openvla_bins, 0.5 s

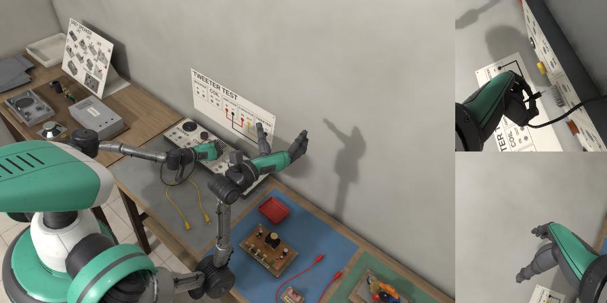R 139 -53 877, 24 -79 57, 97 21 -12, 96, tips 15 -12 123, 21 106 124, 4 106 125, -13 107 122, -28 104 102. L -58 -22 1427, 22 -45 87, -97 -19 15, 2, tips 19 -34 106, 19 -56 109, 6 -45 65, -10 -42 58, -22 -41 53. Base. Camera 1940, 1 -68 -73

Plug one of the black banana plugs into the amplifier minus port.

128 128 128 128 128 128 255 128 128 128 128 128 128 128 128 128 128 128 128 128 128 128 125 133 135 129 127 129 0 127 129 128 128 128 128 128 128 128 128 128 128 128 128 128 128 128 128
